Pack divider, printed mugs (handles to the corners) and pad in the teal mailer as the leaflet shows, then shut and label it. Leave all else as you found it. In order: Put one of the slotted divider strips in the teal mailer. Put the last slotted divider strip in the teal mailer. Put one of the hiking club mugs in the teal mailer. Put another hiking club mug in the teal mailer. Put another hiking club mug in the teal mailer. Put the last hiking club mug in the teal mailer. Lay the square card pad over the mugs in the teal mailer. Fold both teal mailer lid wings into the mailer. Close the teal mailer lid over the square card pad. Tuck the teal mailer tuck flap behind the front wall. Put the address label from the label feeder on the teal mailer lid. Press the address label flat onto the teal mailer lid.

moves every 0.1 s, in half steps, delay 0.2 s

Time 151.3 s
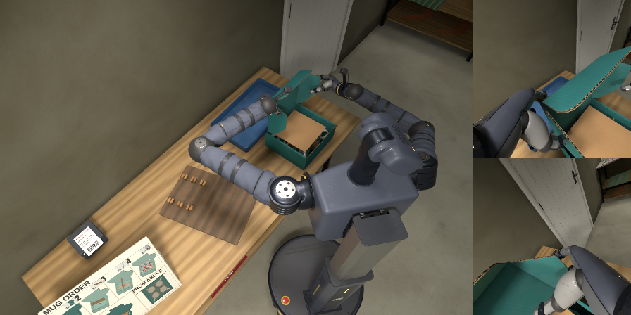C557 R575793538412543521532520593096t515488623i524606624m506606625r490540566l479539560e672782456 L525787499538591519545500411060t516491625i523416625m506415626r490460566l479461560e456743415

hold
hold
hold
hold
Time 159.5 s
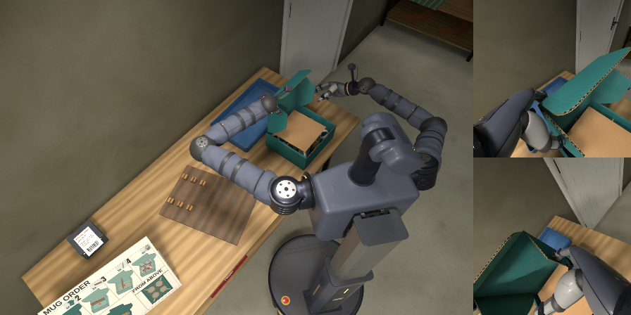C557 R575790520410537478495544590096t515488623i524608624m507607625r490540566l479539560e680774455 L526787501538591519545500411060t515490624i523416625m506415626r490460566l479461560e457742416

hold
Rm500498500
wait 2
Ri500498501
hold
R503504495 L506506494503500501500
R515512487m500499501 L523520480506500506500
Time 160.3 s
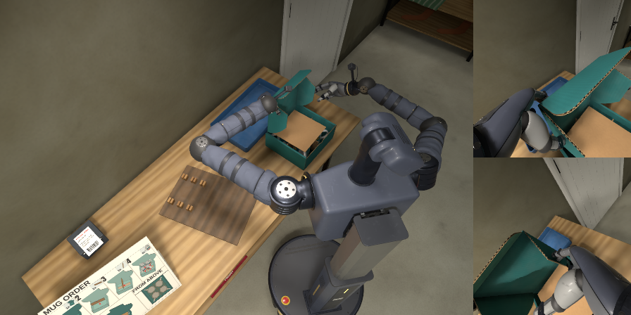C557 R575790520410537478496544590096t515488623i524607624m506606625r490540566l479539560e680774455 L526787501538591519545500411061t515491624i523416625m506415626r490460566l479461560e457742416

R527522479 L538532467508500510500
R533530472m500501500 L545532462510500511500
R533536472 L546532462510500511500
R531542473 L543534465510500511500
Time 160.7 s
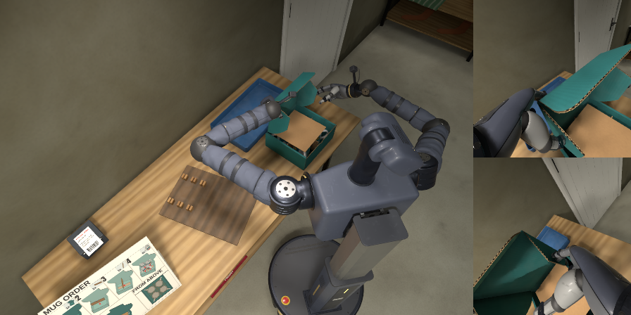C557 R578792517410537478496544590096t515488623i524605625m506606626r490540566l479539560e683775452 L529790497534591522545505411061t515491624i523415625m506415626r490460566l479461560e457744417

R527544474i500501500 L538536467508500510500i500502500e522514529
R525548475e524504475 L532538469506502511500t501499500
R524550477e520504477 L528540470500508513500i500503500
R522550482 L526538477488520514500i500504500
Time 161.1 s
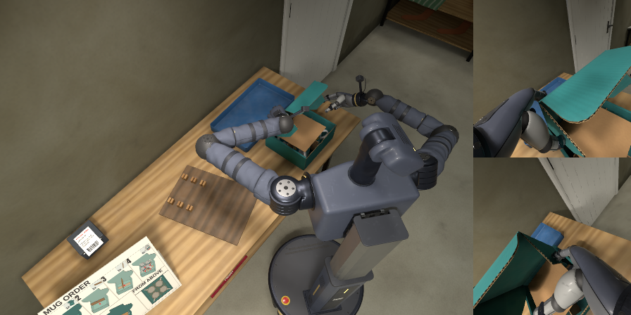C557 R585801511410537478496543590096t515488623i524605625m506607625r490540566l479539560e690777445 L538797489527592529544515411061t515491624i524414625m506415626r490460566l479461560e461748422

R525546488 L520532483481524513500
R540526502 L514518491486518509500
R556506505 L509512495493510504500t500500501i500503500
R565486487 L505506496495506504500t499501500
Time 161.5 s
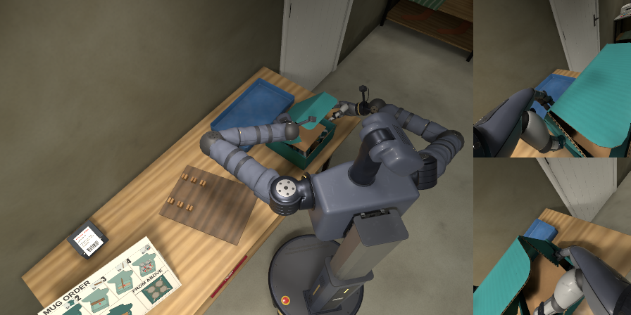C557 R590811507410536478495544590096t515488623i524607624m506607625r490540566l479539560e693779440 L543805484521596521532514406060t516490624i524415625m506415626r490460566l479461560e464749426

R567472468 L505504496495506504500
R562460452 L509506495495508504500
R552450445 L511510496495510504500
R532444443 L511510496493512504500
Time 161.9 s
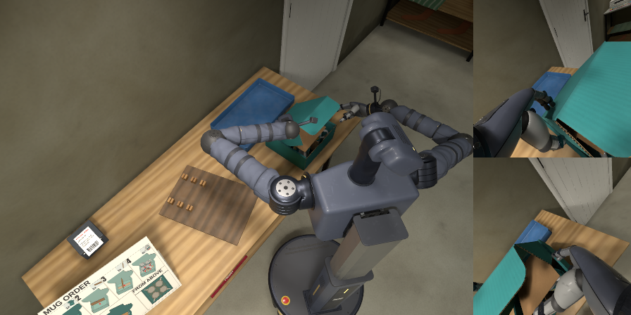C557 R603810505410537478496544590096t515488623i524606624m506607625r490540566l479539560e701775433 L544806483519597515526510404060t515491625i524416625m506415626r490460566l479461560e465748427

R507446445 L513510496493512504500
R474464447 L513510496493512504500i501501501
R450480449 L513510496496512506500
R440490450 L513510496496512506500
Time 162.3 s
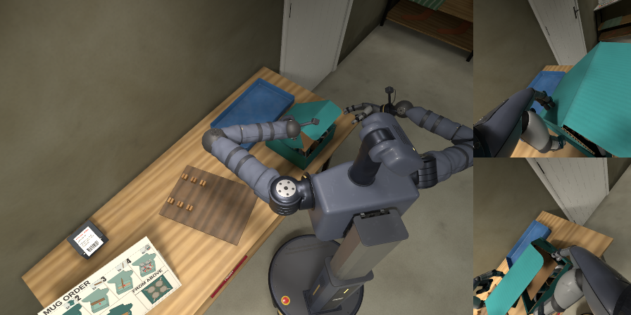C557 R610798493410537478496544590096t515488623i524606624m506607625r490540566l479539560e710764423 L546808482517598510518507402060t515491624i523416625m506415626r490460566l479461560e466748428

R442502458 L513512496493512504500
R457530478m503497501 L515518493493512504500i503504500
R474558498501496502500m506496502 L515520493492512502500i503505500
R478564511m508495502 L517522494492514502500i503507500
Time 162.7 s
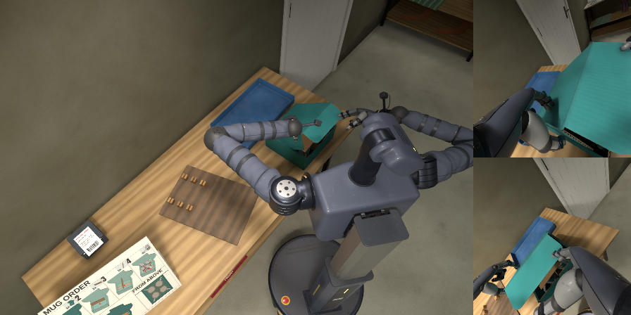C557 R601796483410537479497544590096t515488623i525605624m501610624r490540566l479539560e710764424 L548809481513599506510505401062t515491624i521413626m506415626r490460566l479461560e468747430

R479556513i498501500m509494502e481530519 L516520493492514502500i504508500
R481542513i498501500m510495501 L516520491493514504500i504508500
R484532509m509494500 L515520489494512502500i504509500
R489530506i498503499m510493500 L517524488494510502500
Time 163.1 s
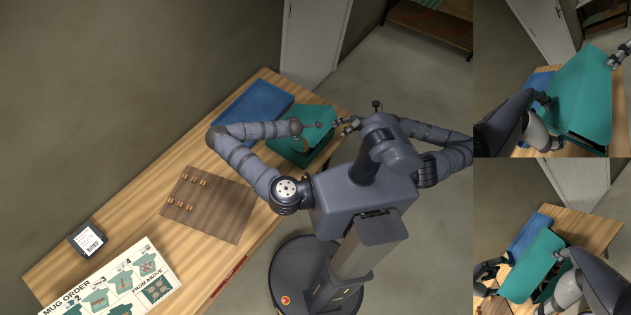C557 R597808483410537478497545589096t515488623i525605625m501608625r490540566l479539560e707770426 L549811481511599504504503400062t515491624i521412625m506415626r490460566l479461560e469747431

R497530503m500500499 L509520495i503507500
R497516503i501504499m498503500 L505512496i502506500
Ri502505499
Ri503505498m498502500 Li500503500
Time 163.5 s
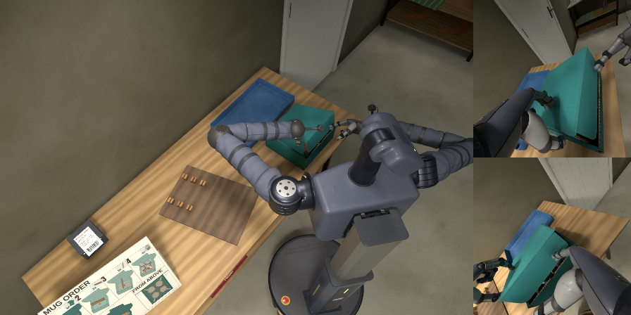C557 R596816484410537477496544590096t515488623i521603625m510603625r490540566l479539560e705774427 L552815479508600501498501400060t515491624i525417625m506415626r490460566l479461560e471748433

hold
Ri504505499
Li499502500
Ri505505498
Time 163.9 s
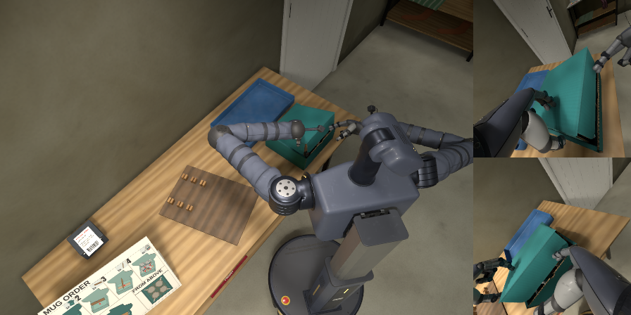C557 R595816484410537477496544590096t515488623i521605624m507606625r490540566l479539560e705774427 L552815479509600500498501400060t515491624i526418625m506415626r490460566l479461560e471749433

Li499502500
Ri505505498 Li499501500
hold
hold
hold
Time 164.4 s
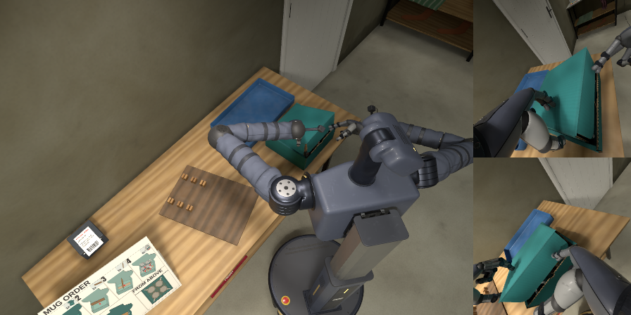C557 R595816484410537477496544590096t515488623i523604625m506606625r490540566l479539560e705774427 L553815479509600500497501400060t515491624i524417625m506415626r490460566l479461560e471749433

Ri504506497 Li499501501
hold
Ri504507497 L496504501
Ri503507497 Li499500500
hold
Li500500499
Ri503507497
Li501500500
Ri502508497
hold
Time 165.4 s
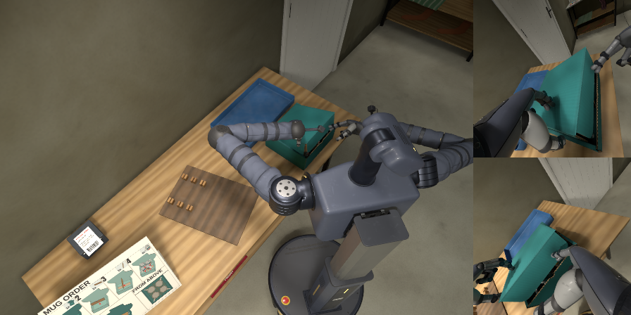C557 R595816484410537477496544590096t515488623i524605625m506606625r490540566l479539560e705774427 L553815479509600500497501400060t515491624i523416625m506415626r490460566l479461560e471749433

hold
hold
hold
hold
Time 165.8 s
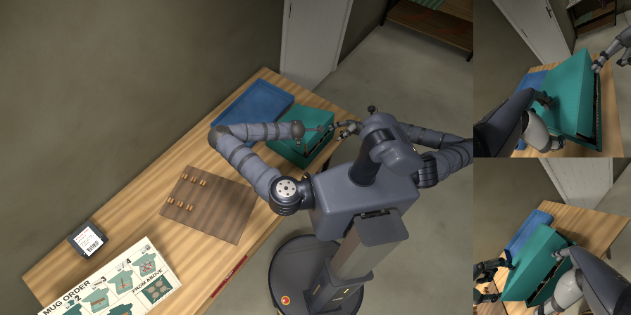C557 R595816484410537477495544590096t515488623i524607624m506606625r490540566l479539560e705774427 L552815479509600500497501400060t515491624i524416626m506415626r490460566l479461560e471749432

hold
hold
Ri502505498
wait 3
Li500500499
hold
Ri502504498
hold
Ri501504498 Li499500501
hold
Ri501503499
hold
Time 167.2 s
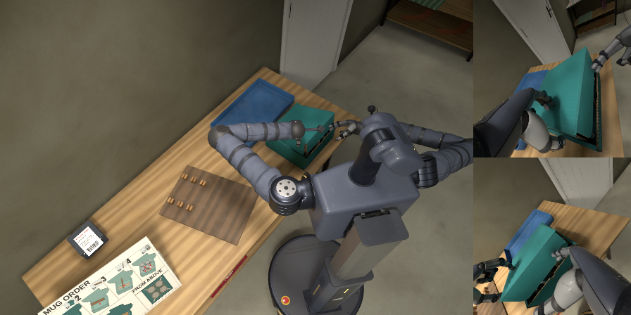C557 R595816484410537477495544590096t515488622i524607623m506606625r490540566l479539560e705774427 L552815479509600500497500400061t515491624i524415625m506415626r490460566l479461560e471749433

R499502504i501501500
R497506505i501500500 L500506500
R497512505i501499500 L502510499497500499500i501500500
R497516505i501499500 L504512499496500499500
R499516503i502498501 L504512499494500500500
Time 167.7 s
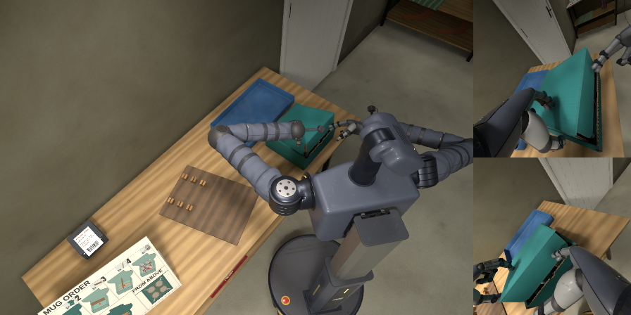C557 R595817484410537478496544590096t515488622i523605624m506606625r490540566l479539560e705774427 L552816479509600500497500400061t515491624i523415625m506415626r490460566l479461560e471749433

R499514498i502498501 L506512498494500500500i501500500
R501510497i502496501 L506512498494500500500
R505506496 L503510497e508498506
R507504496i502497501 L503510497496502499500e506494504
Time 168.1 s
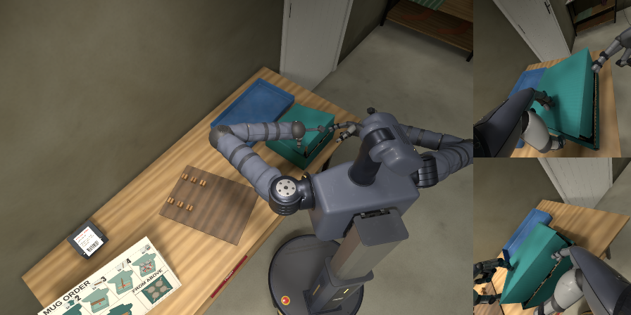C557 R596820484410537478496544590096t515488622i523602625m506606625r490540566l479539560e704775427 L553818478509600497498497400061t515491624i523415625m506415626r490460566l479461560e472750433

R506506494i501501500 L504510499494502500500e506500504
R505506496i499505499 L504514499e506504504
R507502496i499507499 L505516496494502500500e506504504
R515500493 L504512499494500500500e506502504
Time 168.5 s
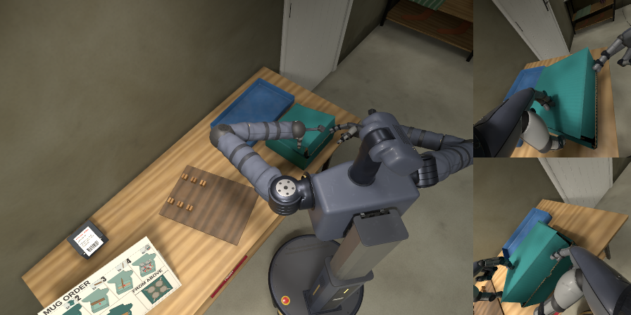C557 R597821483410537477495544590096t515488622i525599626m506606625r490540566l479539560e705774426 L554819478509599494498494400061t515491624i524415625m506415626r490460566l479461560e473749434

R524492490 L504508499494500500500i500501501e506502504
R532486489 L504510499
R542478499 L504510499494502500500
R546476506 L502510499i500501500
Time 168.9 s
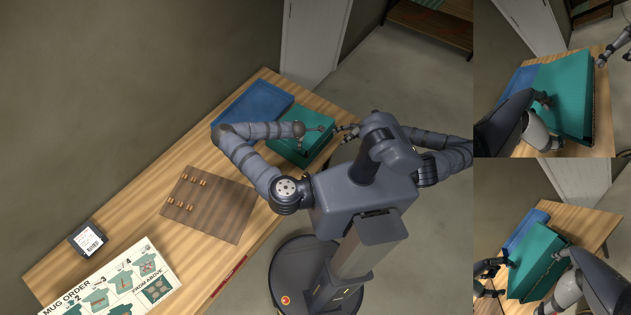C557 R601820481410537477495544590096t515488622i524604625m506606625r490540566l479539560e707772424 L554822478509599490497490400061t515491624i524415626m506415626r490460566l479461560e474750435

R532482507 L502508499496500501500
R511494503 L502506499498500501500
L500502500i500502499
hold
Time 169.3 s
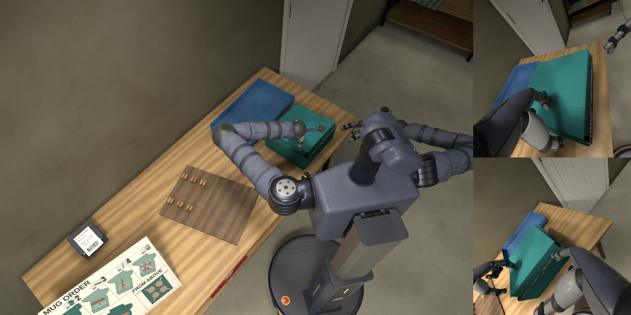C557 R608816482410537477495544590096t515487622i524604625m506606625r490540566l479539560e711765420 L555823477508599487497488401061t515491624i524415626m506415626r490460566l479461560e475751436

hold
Li500499500
hold
Lm501500500
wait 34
L502506499498500501500t500495500i500505500m500505500
L502512499494500500500t500488500i500512500m500512500
L504518499492500501500t500488500i500512500m500512500
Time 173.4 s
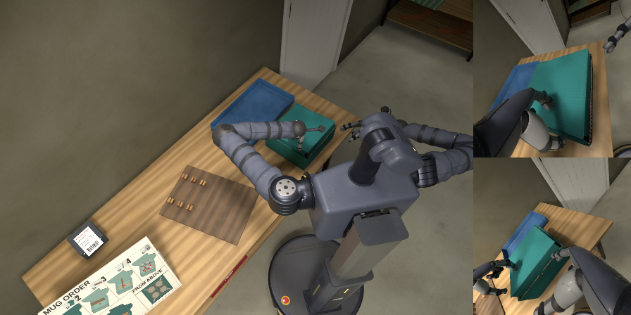C557 R608816482410537477495544590096t515487622i524604625m506606625r490540566l479539560e711765420 L555823477509599487497487401060t515491624i524416625m507415625r490460566l479461560e475751436

L504522499490502501500t500489500i500511500m499512500
L502522499492502501500t500497500i500505500m500505500
L500520500494500500500t500498500i500504500m500504500
R498498501503496497500 L499516498t500497500
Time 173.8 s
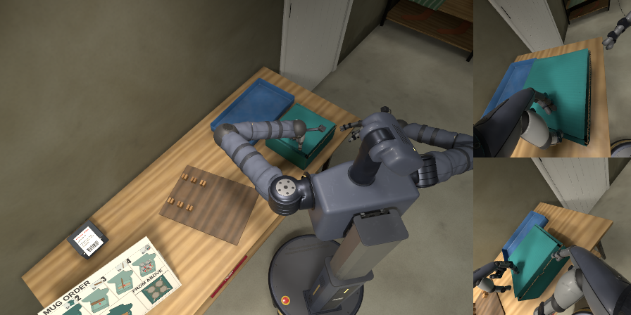C557 R608816482410537477495544590096t515488622i524604625m506606625r490540566l479539560e711765420 L555827477508598482496482402036t515479624i524428625m507428625r490460566l479461560e476752437

R498498501509492495500 L499512498t500492498i500504499m500504499l500500499
R499496503513490494500 L500508500t501480495i499510498m499509497r500500497l500500497
R499498503514486491500 L500502500t502475492i498513497m499512496l501500497
R499496503516484491500 L500486500t500505502i500497501m500497502r500500501l500500501
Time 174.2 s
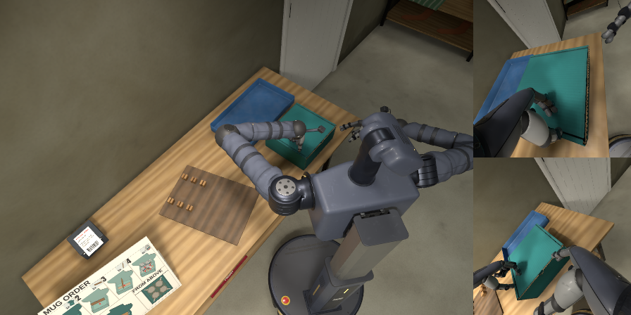C557 R608816482411539476493541591096t515488622i524604625m506606625r490540566l479539560e711765420 L555830477508598479496480402027t515475624i524433625m507433625r490460566l479461559e477754437

R499496503516486491500 L498470501502500499500t499514504r500500502l500500502
R501496502516486493500 L492462501511498503500l500500502
R501496504518484492500 L479464500521496506500r500500501e484480489
R501496504518484490500 L454480502528492508500m500499500e469486476
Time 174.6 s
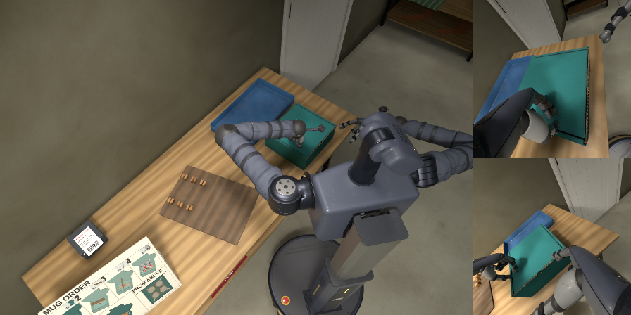C557 R608815483417548472486532594096t515488622i524604625m506606625r490540566l479539560e710766421 L555827477508598480496480402017t516467623i523436625m506435625r490460565l478461559e476753437

R499496504516484491500 L430494504532488508500
R497496503515484493500 L410504502532484508500
R497496503516484493500 L398508502532482507500
R499496504516484493500 L391512500528480508500e439516429
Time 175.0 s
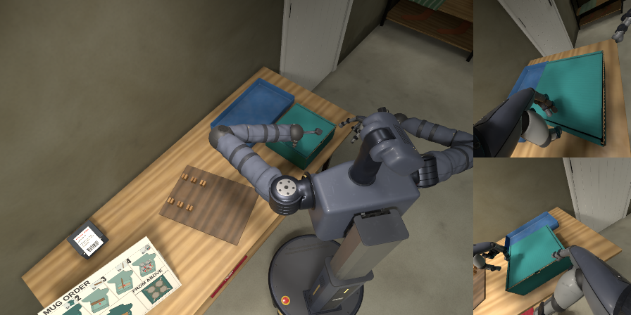C557 R609815483423556469478522595096t515488622i524604625m506606625r490540566l479539560e710766422 L548823478504600496501496400026t515474624i523433625m506432626r490460566l479461559e470751432

R501496504516482493500 L389512496525478506500e447512429
R502496506515482493500 L391512489525478505500e452512425
R500496506515484493500 L390510485523478505500e455512420
R498496507516484493500 L391508481520476504500e461510420
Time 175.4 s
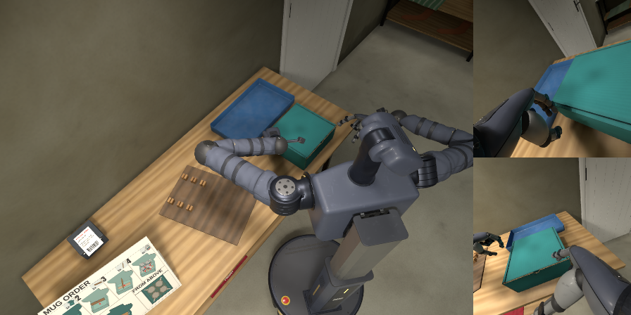C557 R609815484430564467467512594096t515488622i524604625m506606625r490540566l479539560e709767424 L526824480498598518515518403027t515474624i523433625m506432625r490460566l479461559e458754417

R498496507516484493500 L391508476518476503500e465504419
R500496506515482493500 L391506470518474503500e470498421
R501496508515482495500 L394502465516474503500
R499494509515482495500 L398500459514474504500
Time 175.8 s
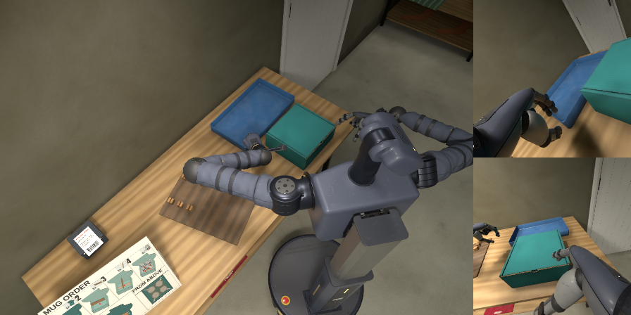C557 R609814486439572467455502589096t515488622i524604625m506606625r490540566l479539560e708769426 L499826476490593534532536412027t515474624i523433625m506432625r490460566l479461559e449756400

R499494509515482493500 L399498455514472504500
R499492509515482493500 L400496451511472503500
R499492511515482495500 L402494446509472503500
R500492513515482495500 L407492442508472504500
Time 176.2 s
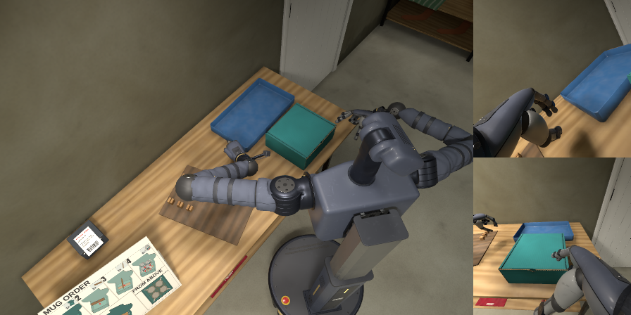C557 R609813487447578468443495582096t515488622i524604625m506606625r490540566l479539560e706770428 L476826468480589542547546425027t515474624i523433625m506432625r490460566l479461559e444755383

R498492513515482495500 L409492439508472504500
R498490513515482493500 L410492437506470504500
R499490515515482493500 L411490434506470504500
R497488518515482495500 L415490433504470505500
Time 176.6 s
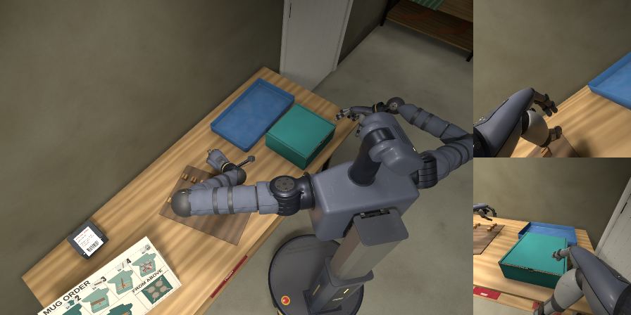C557 R609812490454584470432489572096t515488622i524604625m506606625r490540566l479539560e704772431 L455824456470586542560551439027t515474624i523433625m506432625r490460566l479461559e443752367

R499488517515482495500 L416490430502472506500
R500488519515482495500 L416490430502472506500e510484448
R500486519515482495500e486498521 L416492430502470506500e511490450
R498484520513482496500 L416492430502470506500
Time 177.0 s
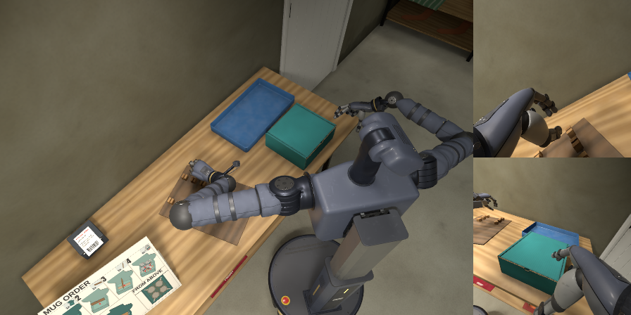C557 R609810494462589474422485561096t515488622i524604625m506606625r490540566l479539560e701773435 L436822441458583537570555455027t515474624i523433625m506432625r490460566l479461559e444748355

R499484521513482496500 L415490433500470506500
R500484525515480495500 L414494431498470507500
R502482525515480495500 L413494434498468507500
R502480527513480496500 L413494434498468507500
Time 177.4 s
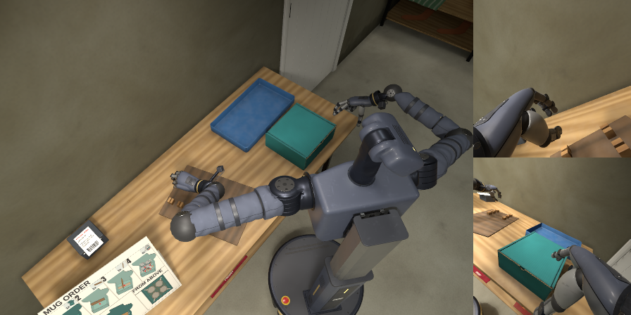C557 R609807498468592478415482550096t515488622i524604625m506606625r490540566l479539560e698773439 L420821428449581529575558469027t515474624i523433625m506432625r490460566l479461559e447746345

R502478527513482496500 L412494436499470509500
R503476528513482496500 L410496437499470509500e501504491
R504476530513480496500 L411496439498468507500
R504476532513480496500 L411496439498468507500
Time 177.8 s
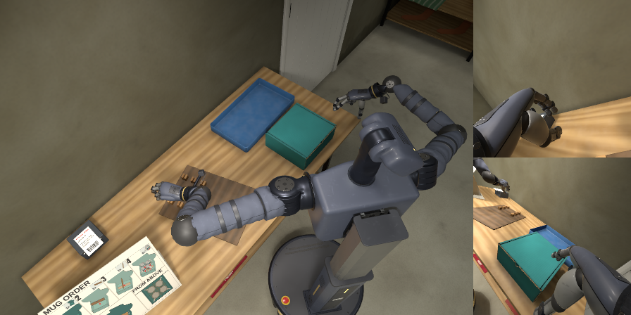C557 R610802504474595485408480533096t515488622i524604625m506606625r490540566l479539560e693773444 L398819411439578514577563488027t515474624i523433625m506432625r490460566l479461559e448744341

R507474534513480496500 L409494441498470507500
R507472535514480498500 L407494442496468508500
R508470537512480498500 L408494444496468508500
R511470541511480496500 L407492442496468508500
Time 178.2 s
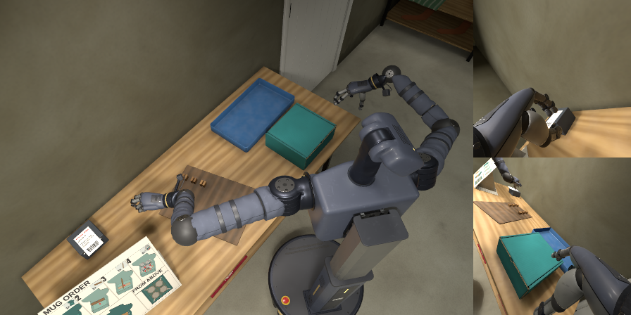C557 R611797511479597491403481517096t515488622i524604625m506606625r490540566l479539560e687771450 L378818398434575498575566505027t515474624i523433625m506432625r490460566l479461559e448745343

R513470540511480496500 L407488442496468508500
R514474536510482497500 L411484441496468508500
R513480527508486498500 L415480439496468508500
R509488514 L432478446496472506500
